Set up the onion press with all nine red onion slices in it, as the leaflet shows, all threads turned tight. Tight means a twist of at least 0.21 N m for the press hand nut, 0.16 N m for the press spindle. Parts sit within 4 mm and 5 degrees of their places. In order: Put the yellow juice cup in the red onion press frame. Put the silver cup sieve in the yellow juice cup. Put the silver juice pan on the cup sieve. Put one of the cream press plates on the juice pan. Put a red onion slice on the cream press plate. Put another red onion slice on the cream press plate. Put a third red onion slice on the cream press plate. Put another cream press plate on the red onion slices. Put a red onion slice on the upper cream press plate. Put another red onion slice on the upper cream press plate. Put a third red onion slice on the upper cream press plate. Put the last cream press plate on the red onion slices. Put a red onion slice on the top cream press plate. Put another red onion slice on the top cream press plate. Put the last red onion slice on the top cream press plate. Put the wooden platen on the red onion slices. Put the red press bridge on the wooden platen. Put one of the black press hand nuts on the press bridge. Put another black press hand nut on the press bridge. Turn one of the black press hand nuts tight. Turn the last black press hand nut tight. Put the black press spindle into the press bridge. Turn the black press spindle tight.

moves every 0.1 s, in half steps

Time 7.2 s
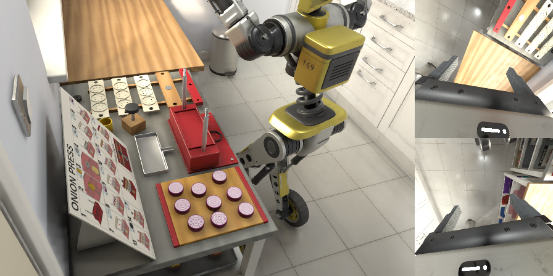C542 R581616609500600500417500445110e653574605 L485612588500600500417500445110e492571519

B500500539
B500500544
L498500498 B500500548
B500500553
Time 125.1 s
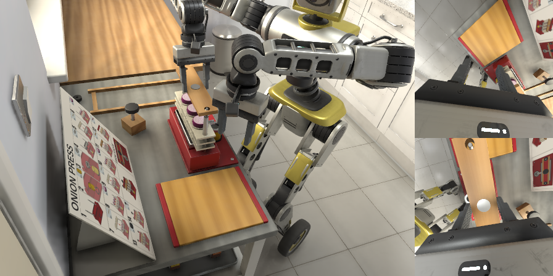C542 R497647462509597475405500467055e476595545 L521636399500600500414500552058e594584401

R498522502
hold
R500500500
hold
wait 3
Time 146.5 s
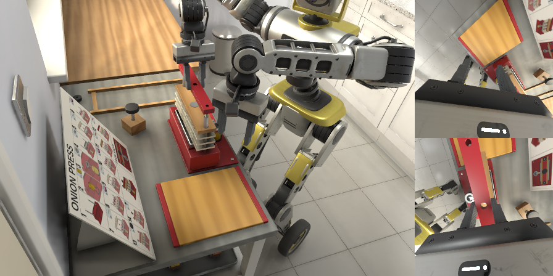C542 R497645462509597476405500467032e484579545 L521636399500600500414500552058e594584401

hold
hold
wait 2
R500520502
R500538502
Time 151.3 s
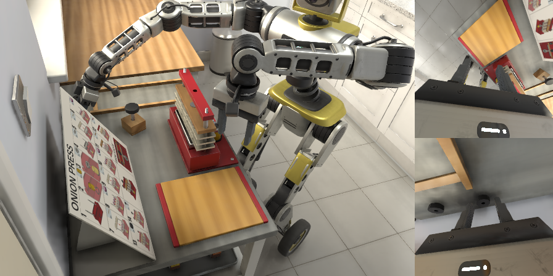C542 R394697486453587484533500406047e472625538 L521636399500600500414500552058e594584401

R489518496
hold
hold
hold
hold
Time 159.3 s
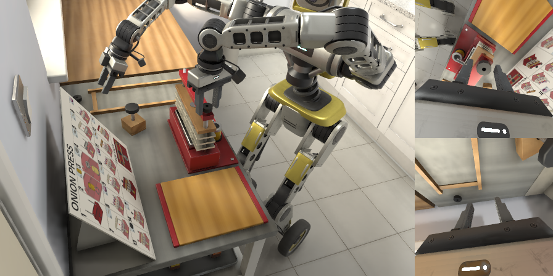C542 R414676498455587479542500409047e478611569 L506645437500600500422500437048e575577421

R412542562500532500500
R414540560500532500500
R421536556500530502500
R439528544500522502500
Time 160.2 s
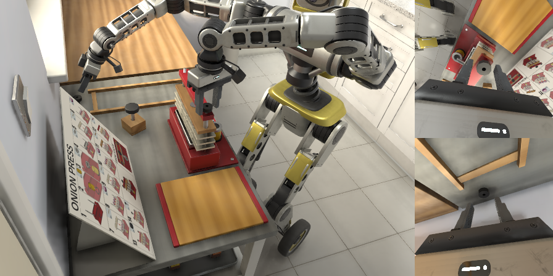C542 R392686514451587492515500401047e474617560 L506645437500600500422500437048e575577421

hold
R491520498
R481538496
R479546496
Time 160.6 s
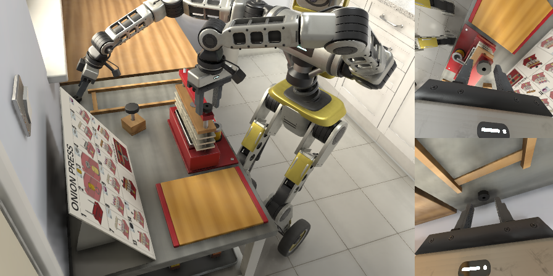C542 R390692513451587492515500401047e474619557 L506645437500600500422500437048e575577421

R479544496
R479540496
R483532497
R489518498
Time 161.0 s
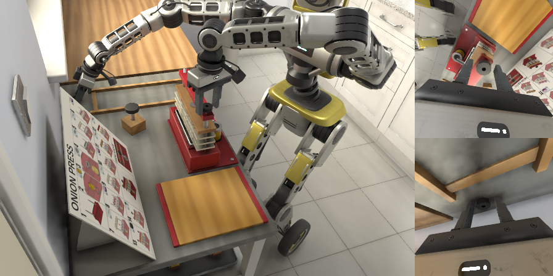C542 R386700513451587492515500401047e472625549 L506645437500600500422500437048e575577421

hold
hold
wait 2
R500500500500498500478
hold
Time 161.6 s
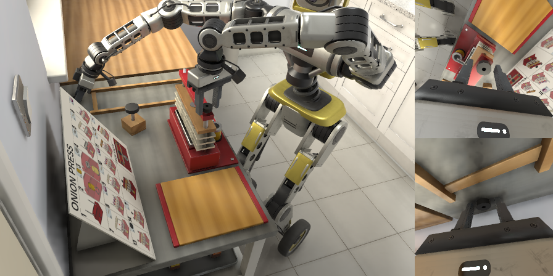C542 R386700513451587492516500401036e472626548 L506645437500600500422500437048e575577421

hold
hold
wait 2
R513470502e500470522 L500500500498546500478
R531442500e503446548 L498500500498592500500
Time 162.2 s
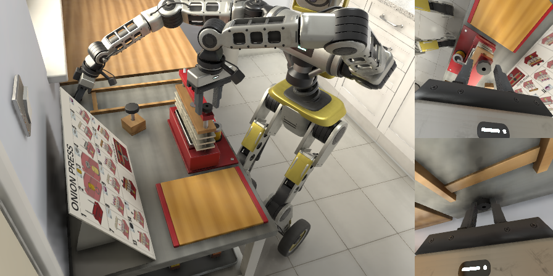C542 R387697513451587492516500401030e473624550 L506645437500600500414500449042e575577420

R558434493e512444563 L500500500500604500500
R580438482e518464572 L500500500500604500500
R592438478 L502500502500606500500
R595436475 L502500502500606500500
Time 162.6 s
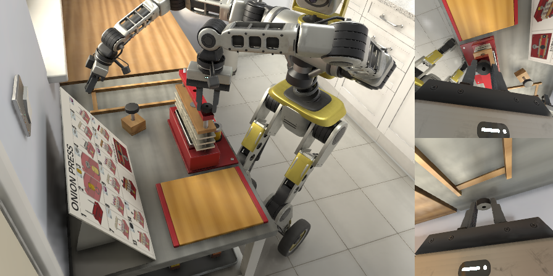C542 R403683510450586492516500401030e476615565 L506646437500600499404500526031e575582416

R599438475 L502500502500608500500
R601440474 L502500502500608500500
R601440474 L502500502500608498500
R601442474 L502500500500608498500
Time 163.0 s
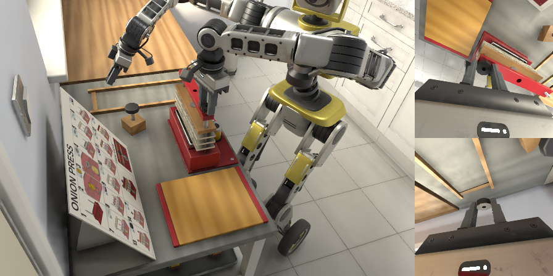C542 R425669504450586492516500401030e480612574 L506646437500600500454500589031e574587413

R599442473 L502500500500608500500e498514490
R599442475 L502500500500608500500
R601440474 L502500500500608500500
R601440472 L502500500500608500500
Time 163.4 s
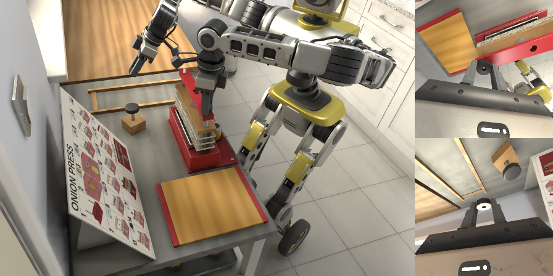C542 R447656498450586491516500401030e481608575 L506646437499600500534500594031e573591411

R601442472e494462469 L502500500500608500500
R601442472e497446462 L502500500500608500500
R601442472e499438455 L502500500500608500500
R603444472 L502500500500608500500
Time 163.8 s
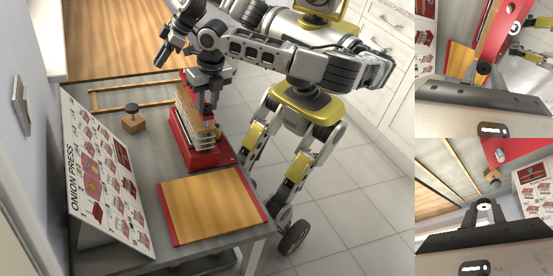C542 R468643492450586492516500401030e480598568 L506646437500600501592500539031e573595409

R603454474 L502500498500608500500
R595468475 L502500498500608500500
R562500482 L502500498500608500500e500506498
R525532491 L502500498500608500500
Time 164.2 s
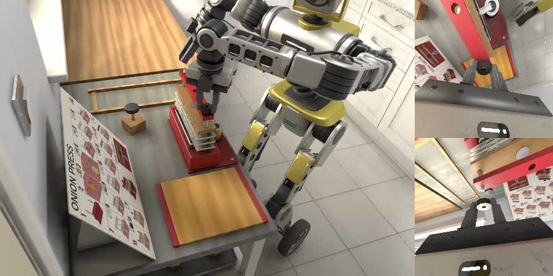C542 R487637488450586492516500401030e481588556 L506646437500600501591500458031e572598409

R504530499 L502500498498608500500
R500512500 L502500498500608500500
L502500500500608500500
L500500500500604500500
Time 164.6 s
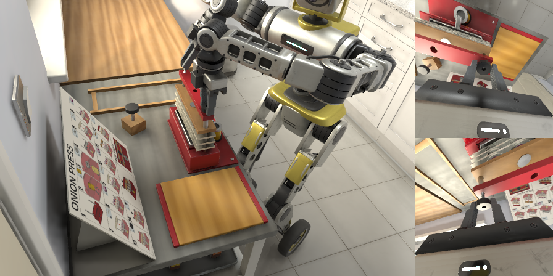C542 R487641488451587492516500401030e480589555 L506646437500600500531500405031e572601408

L500500500500568500500
hold
L500500500500504500500
hold
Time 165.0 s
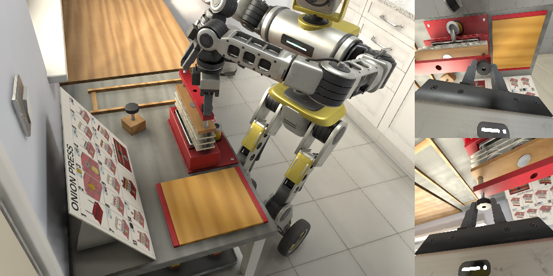C542 R488641488451587492516500401030e480589555 L506646437500600500501500400031e571602408

hold
R502506498500502502500
R502514498
R500518498
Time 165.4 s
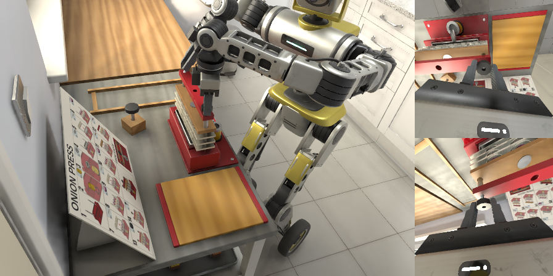C542 R488643487450586492515500401030e480589554 L506646437500600500501500400031e571602408

R500516500
hold
L500500500
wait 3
R500504500
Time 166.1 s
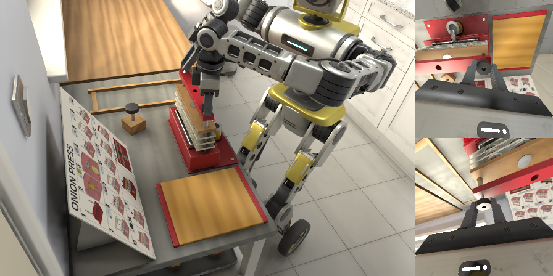C542 R488643487448585492515500401030e480589554 L506646437500600500501500400031e571602408

R500492500e505492507
R500488500
hold
hold
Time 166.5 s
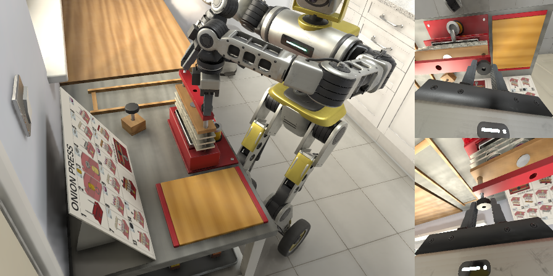C542 R488641487450586492515500401030e481588554 L506646437500600500501500400031e571602408

hold
hold
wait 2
R498504502 L500500500500452500510
R498508502 L500500500500406500500
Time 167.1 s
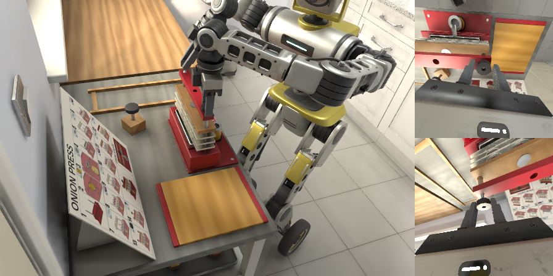C542 R488642488450586493515500401030e480588555 L506646437500600500526500403041e571601408

R500508500 L500500500500392500500e504486501
R500506500 L500500500500390500500
R500504500 L500500500500388500500
R498502500500500498500 L500500500500388500500
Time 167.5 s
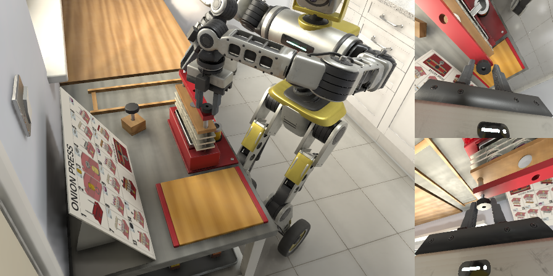C542 R487643488450586492515500401030e480589555 L506646437500600500589500455041e572599409

L500500500500390500500
R500500498 L500500500500390500500e505480505
R502500498 L500500500500390500500
L500500500500390500500
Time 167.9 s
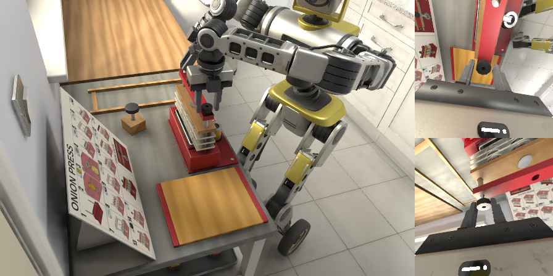C542 R487643487451587493515500401030e480589555 L506646437500600500593500537041e573595410

R504500499 L500500500500388500500
L500500500500388500500
R504500499500498500500 L500500500500390500500
R504500501 L502500500500390500500
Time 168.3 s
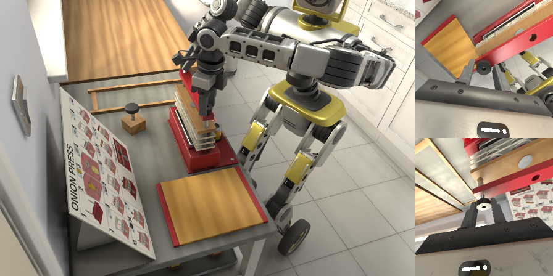C542 R487643487450586492516500401030e480589554 L506646437500600500533500594041e573592411

L502500500500390500500e506476509
R503500504 L500498500500390500500
L500498500500390500500
R500500502 L500500500500390500500
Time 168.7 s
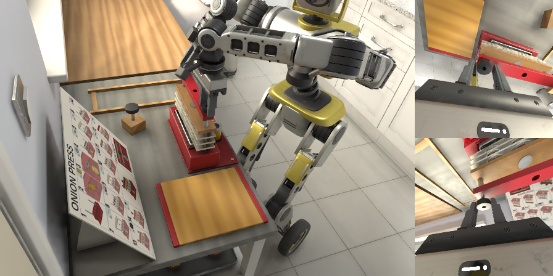C542 R487643488450586492516500401030e480589555 L506646437500600500452500588041e574587413

R500500500 L500500500500388500500
L502500500500388500500
R500502500 L500500500500390500500
R502504500 L500500500500390500500
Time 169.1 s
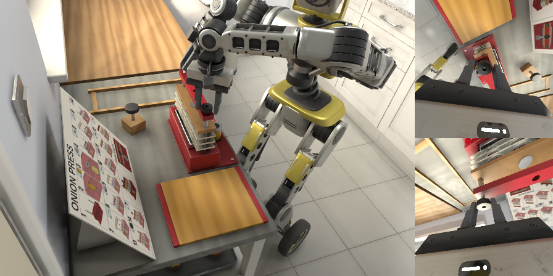C542 R487643488450587492516500401030e480589555 L506646437500600500402500521041e575583415

R502508500 L500500500500390500500e500474522
R502510500 L500500500500390498500
L500498500500390500500
L500500500500398500500
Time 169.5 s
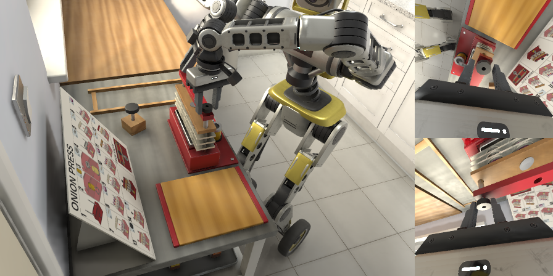C542 R487645488450586492516500401030e480590554 L506646437500600500419500442041e575578420

R502500500 L502500500500436500500
L500498500500478500500
hold
hold
hold
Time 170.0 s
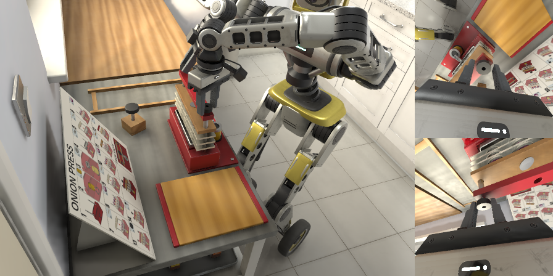C542 R487645488450586492516500401030e480590554 L506646437500600500431500427041e575577422

R502500500507462482511 L502500500500542500485
R504500499512422469500 L502502500500582500500
R502500500518406466500 L500502502500596500500
R502502500524404469500e501524528 L500502502500600500500
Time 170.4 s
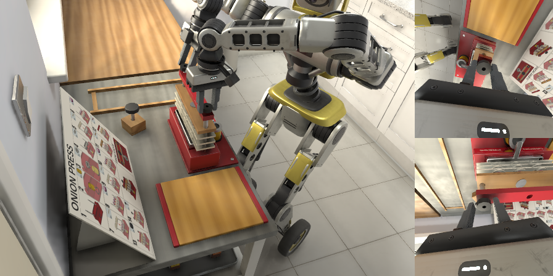C542 R488645488473595482559501419041e480598566 L506646437500600500405500469031e575580418

R502504500532400474500 L500502502500604500495
R500504502539396478500 L502502502500606500500
R500502502532414486500 L502502502500588500500
R502500500515452495500 L502502502500550500500
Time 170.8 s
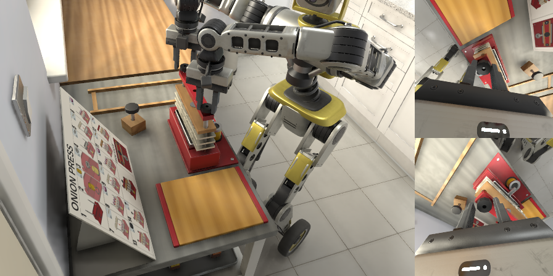C542 R488646488499600497598500479041e478599560 L506646437500600500409500541031e575584415

R502500502504478499500 L502502502500522500500
R500500500500486500500 L502502502500514500500
R498500500500488502500 L502502502502514500500
R500500500500488502500e502494502 L502502502502512500500
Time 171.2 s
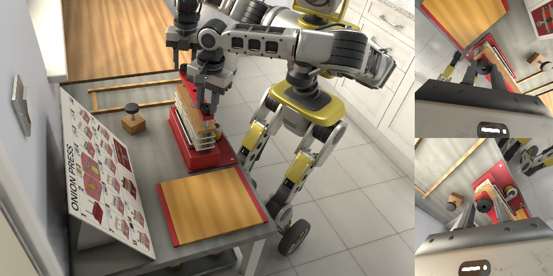C542 R488646488500600499600500493041e477599559 L506646437499600500416500554031e574585414

R502500500500488500500 L502502502500512500500
R500498500500488500500 L502502502500514500500
R500500500500488500500 L502502502502512500500
R500500500500488500500 L502502502502512498500
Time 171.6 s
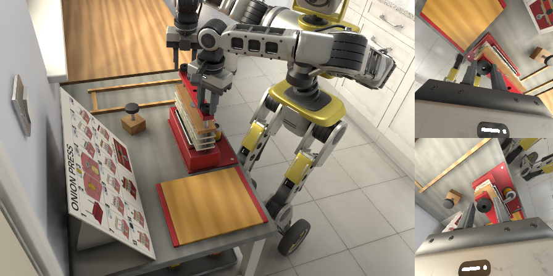C542 R488646488500600499600500502041e478598559 L506646437499600500421500561031e574586414

R500500500500488500500e496510499 L502502502500514500500
R502500500500488500500e491524496 L502502502500514500500
R506500497502484502500e482550481 L502502502500512498500
R504500497502486500500e478580470 L502502502502512498500
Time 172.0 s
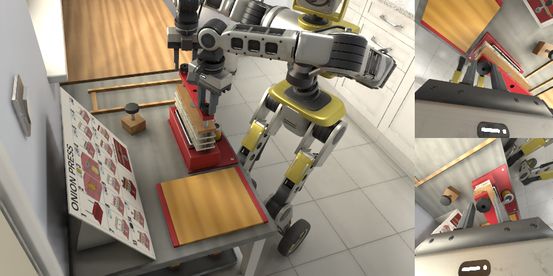C542 R489645487499600500599501513041e475604557 L506646437499600499428500569031e574586414

R498500500500492500500e481588477 L502502502502512498500
R496500503498494500500e490570480 L502502502500512500500
R500500502500494500500e494550479 L502502502500514500500
Re499536482 L502502502500532498500
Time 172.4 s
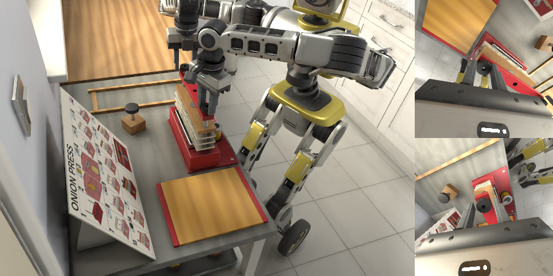C542 R488646488500600500598500519041e473620552 L506646437499600500435500576031e574587413

L502502502500570498500
L504502501500600498500
L504502501500610498500e498514492
L504502499500612498500
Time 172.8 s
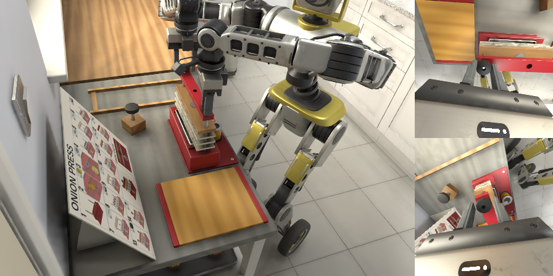C542 R488646488500600500598500519041e473622551 L506646437499600500496500600031e574590412

L504502499500612498500
L504502499500610500500
L504502499500610500500
L504502499498612498500
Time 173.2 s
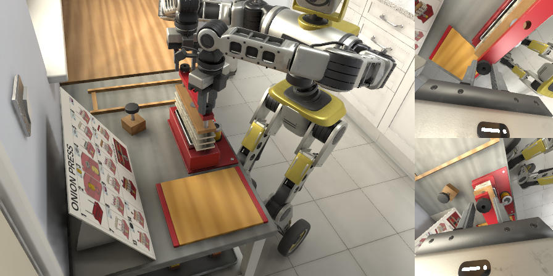C542 R488646488500600500598500519041e473622551 L506646437499600501572500570031e573594410

L504502497498612498500
L502502498500612500500
L502502498500612500500e499510496
L502502498500610500500
